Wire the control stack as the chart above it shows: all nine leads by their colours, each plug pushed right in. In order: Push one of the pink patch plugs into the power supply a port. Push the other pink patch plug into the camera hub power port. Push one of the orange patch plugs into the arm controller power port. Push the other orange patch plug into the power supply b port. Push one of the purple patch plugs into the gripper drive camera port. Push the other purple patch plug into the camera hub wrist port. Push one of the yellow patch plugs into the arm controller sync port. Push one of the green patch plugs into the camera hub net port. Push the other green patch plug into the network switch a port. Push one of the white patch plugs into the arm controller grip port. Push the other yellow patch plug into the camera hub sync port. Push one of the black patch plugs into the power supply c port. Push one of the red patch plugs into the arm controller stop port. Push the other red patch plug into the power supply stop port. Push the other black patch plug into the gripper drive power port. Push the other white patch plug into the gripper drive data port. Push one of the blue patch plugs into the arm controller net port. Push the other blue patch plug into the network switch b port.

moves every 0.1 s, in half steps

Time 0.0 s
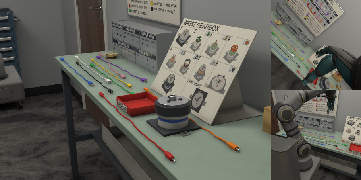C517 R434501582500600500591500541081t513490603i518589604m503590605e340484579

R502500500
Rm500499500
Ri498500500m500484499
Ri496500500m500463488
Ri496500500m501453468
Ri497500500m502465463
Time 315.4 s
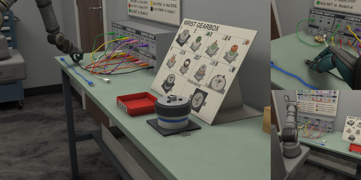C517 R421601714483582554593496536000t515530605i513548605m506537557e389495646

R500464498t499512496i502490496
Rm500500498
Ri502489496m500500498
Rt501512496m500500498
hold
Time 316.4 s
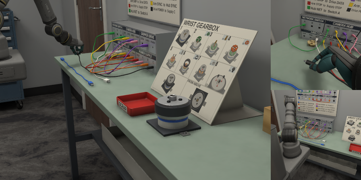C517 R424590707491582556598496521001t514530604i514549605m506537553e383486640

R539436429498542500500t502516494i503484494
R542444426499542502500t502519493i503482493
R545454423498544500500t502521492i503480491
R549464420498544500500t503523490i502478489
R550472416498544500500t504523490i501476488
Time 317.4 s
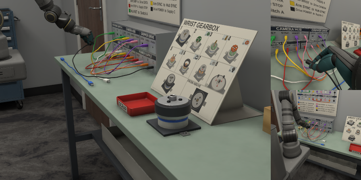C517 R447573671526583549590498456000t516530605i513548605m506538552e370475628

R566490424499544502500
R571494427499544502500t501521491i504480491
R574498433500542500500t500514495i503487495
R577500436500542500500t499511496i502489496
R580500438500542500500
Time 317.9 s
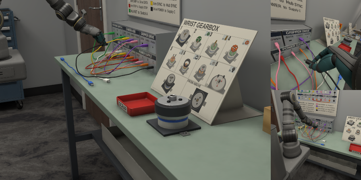C517 R463571654540584538569499428001t516530605i514549606m506538552e375477631

R580498438500542502500
R578500440500540502500
R578502446500536502500
R579504461500528500500t500514495i502487495
R578504473500520500500t500516494i503484493
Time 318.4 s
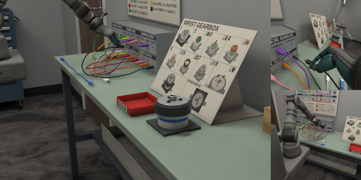C517 R482572641548584524545500411001t516530604i513549605m506538552e387484634

R574504484500512500500t500519493i503482492
R570506491500506500500t501521492i504480491e545540508
R567508498t501523490i502478489
R566508501t503524490i500476488
R559506504i504477488
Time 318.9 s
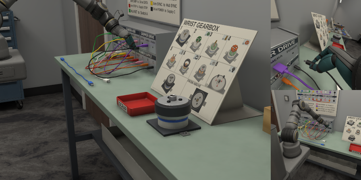C517 R498573639549585521540500408000t514530605i513548605m506538552e398494634

R548504505i505477489
R539500507
R529500508
R520500507t502520491i504480490
R514498505t502522490i505478489
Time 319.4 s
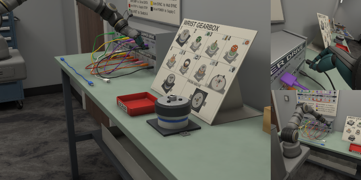C517 R507574641549584521540500408000t515530605i513548605m506538552e404500633

Rt501516494i503484493
Rt500511496i502489496
hold
hold
Rt499511496
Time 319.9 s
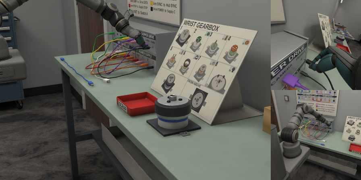C517 R508574641549584521540500408001t516530605i513549605m506538552e405501633

hold
hold
R502502501504490491500
R502504501507482486500
R500504502507482488500
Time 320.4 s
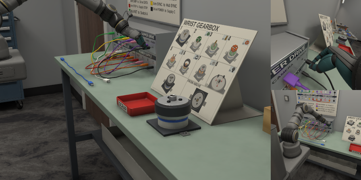C517 R508574642552582526545500411002t515529604i513548605m506538552e404500634

hold
hold
hold
R500498498
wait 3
R506498501497500505500
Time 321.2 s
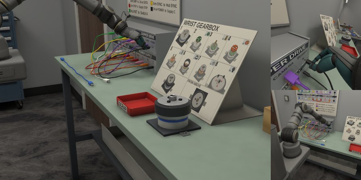C517 R508574642553580529548500412002t515529604i513549605m506538552e403499634

R512498499494500510500
R515498501496500509500
R513500503
R510500506
R510498506
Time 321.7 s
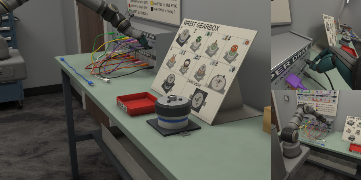C517 R510574642549583527548500412002t515529604i513549605m506538552e406501632

Rt500513496i502487495
Rt501515495i503485494
R505500503t501517494i503483493
Rt502519492i504481491
Rt502521491i504478490
Rt504527488i506473486
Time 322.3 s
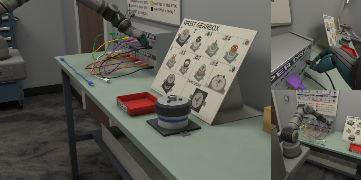C517 R511574642549583527548500412000t514530604i513548605m506538552e406502632

R501502506500502500500t504529485i506471483
R501502506500504500500t504530485
R506502509
R511502510i507470483
R515500511
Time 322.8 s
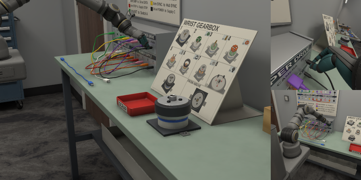C517 R511574643549583526546500411000t514530604i513548605m506538552e407503632

R517500512
R520502514
R520504516
R515502513
Rt504530484i506470483
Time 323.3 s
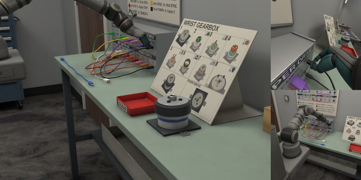C517 R513574644549583525545500411000t512531604i513549605m506538552e408505632

hold
hold
R511504510
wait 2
R500504502
R493504496
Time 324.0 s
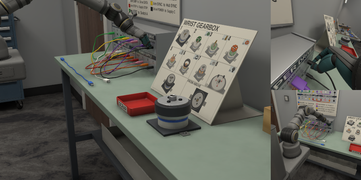C517 R513574644549583526545500411000t511531604i513549606m506538552e408505632

R492504494
hold
Rt502527487i505472485
Rt503529484i506470482
hold
hold
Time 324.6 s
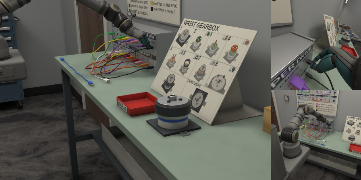C517 R512574643549583526546500411000t513531604i514549605m506538552e407503632

R500500498t501516494i503484493
R502500500t500500501i501500500
Rt500499500i500501500
Rt500499500i499501500
R500498498t500499499i499501500
R497494497t500498499i499502499
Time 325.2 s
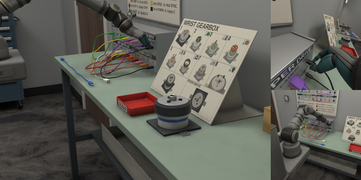C517 R512574643549583526546500411004t513528604i514552606m506538552e407504632

R486478491t500491499i499508499m500499504
R472462486t500491500i499507500m500499503
R451446477500498502500t500494500m500499507
R437444470499494504500i500501500m500499506e443426485
R433458469494484510500t500500501m500500505e445430476
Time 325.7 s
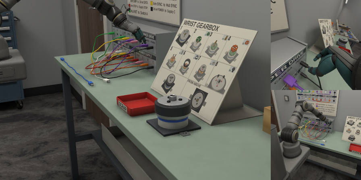C517 R505566640548583527548501412015t513520604i513559606m506536559e400493630

R440478471489472515500
R451496475486464518500m500500502
R459506477486462518500
R462510480485462516500
R464510480483462516500
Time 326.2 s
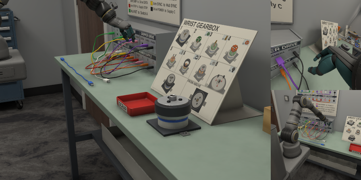C517 R492564634531591528569499427015t513520605i513558605m506536562e393483622

R464510480483462514500
R467512481481464515500
R467512483480464513500
R470514485480462513500
R470516487482462510500
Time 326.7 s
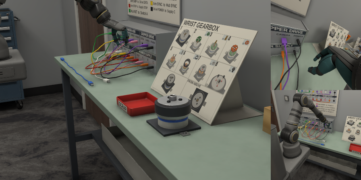C517 R484567630513597520587498451014t513520605i513558605m506536562e390479615

R472520486480462509500
R472520488479464507500
R474522488479464505500
R477524491479462505500
R477526491478462503500
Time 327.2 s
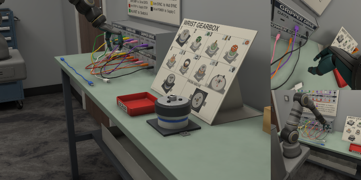C517 R477572627504600506598498479014t513520605i513558605m506536562e389478612

R477528491478462503500
R480528493478464501500
R482530492477464499500e498504525
R482532494479464497500
R482528494481468498500e499504523
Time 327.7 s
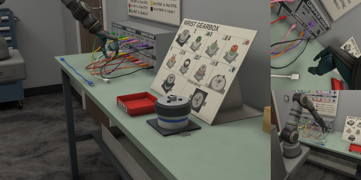C517 R473579624504599489599497510014t513520605i513558605m506536562e389479616

R485522495485474499500
R490516494489480496500
R491518496488478495500
R488524495484472494500
R485528495480466493500
